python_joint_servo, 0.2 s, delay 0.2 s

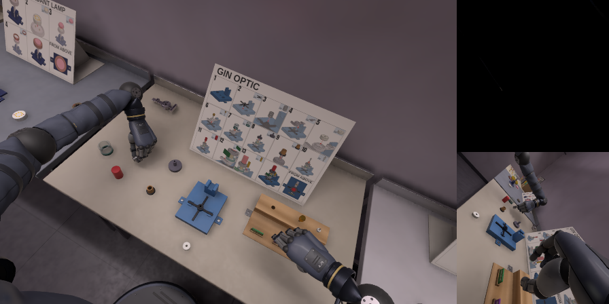R joints 23 69 -37 114 118 -41 -78, 453 -193 1032, 32 37 -87, 6 91 40, 18, tips 15 24 125, 15 71 125, 6 43 74, -10 40 66, -21 39 60. L joints 48 42 -44 55 91 -109 -91, 471 362 924, -34 10 -94, 25 97 1, 5, tips 15 -33 124, 15 -61 125, 7 -44 68, -10 -41 60, -21 -40 55. Torso joints 804. Camera 216 -89 1647, 53 22 -82, 53 -84 12
right.servo_j([0.402, 1.197, -0.652, 1.991, 2.058, -0.720, -1.367])
right.gripper.move(0.018)
right.move_thumb(0.015, 0.024, 0.125)
right.move_index(0.015, 0.071, 0.125)
right.move_middle(0.006, 0.043, 0.074)
right.move_ring(-0.010, 0.040, 0.066)
right.move_little(-0.021, 0.039, 0.060)
left.servo_j([0.836, 0.737, -0.769, 0.964, 1.588, -1.896, -1.591])
left.gripper.move(0.005)
left.move_thumb(0.015, -0.033, 0.124)
left.move_index(0.015, -0.061, 0.125)
left.move_middle(0.007, -0.044, 0.068)
left.move_ring(-0.010, -0.041, 0.060)
left.move_little(-0.021, -0.040, 0.055)
torso.move(0.804)

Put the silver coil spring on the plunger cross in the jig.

right.servo_j([0.401, 1.196, -0.652, 1.991, 2.058, -0.720, -1.368])
right.move_thumb(0.015, 0.023, 0.125)
right.move_index(0.015, 0.070, 0.125)
right.move_middle(0.006, 0.043, 0.075)
left.servo_j([0.657, 0.883, -0.668, 1.434, 1.662, -1.625, -1.469])
left.gripper.move(0.000)
left.move_thumb(0.015, -0.037, 0.123)
left.move_index(0.016, -0.056, 0.124)
left.move_middle(0.006, -0.044, 0.068)
left.move_ring(-0.010, -0.041, 0.061)
